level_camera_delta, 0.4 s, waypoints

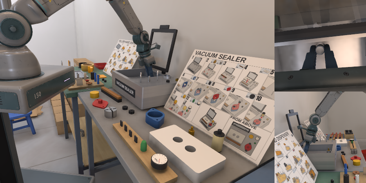R 85 246 1031, 29 94 16, 46 1 -89, 16. Camera 337, 1 32 95, 100 -3 0

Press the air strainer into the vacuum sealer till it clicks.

R501513500500500500484
